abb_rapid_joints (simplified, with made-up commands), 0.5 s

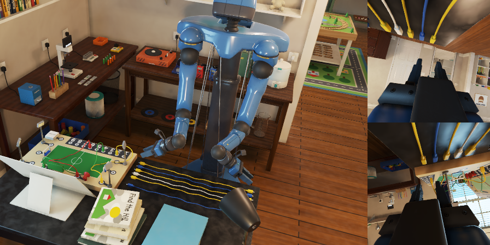R joints -12 19 85 -58 -105 -95, 551 -306 87, 5 -83 -56, 100 3 3, 35. L joints -14 22 81 -57 -110 -89, 551 277 85, -1 82 -57, -100 -5 -5, 35. Torso joints 597. Base. Camera 1988 239 1306, -81 -19 -55, -28 96 8
T_ROB_R: MoveAbsJ [-11.7,18.9,85.4,-58.0,-104.9,-95.1], v10, fine, tool0;
T_ROB_R: g_MoveTo 35.0;
T_ROB_L: MoveAbsJ [-14.5,22.1,80.7,-57.4,-109.5,-88.6], v10, fine, tool0;
T_ROB_L: g_MoveTo 35.0;
Set_torso [596.8];
Set_base [0.0,0.0,0.0];

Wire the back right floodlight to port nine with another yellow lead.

T_ROB_R: MoveAbsJ [-13.9,18.5,79.8,-58.9,-102.5,-92.0], v80, fine, tool0;
T_ROB_L: MoveAbsJ [-16.8,22.4,74.0,-58.4,-107.6,-86.2], v60, fine, tool0;
Set_base [0.0,0.1,0.0];
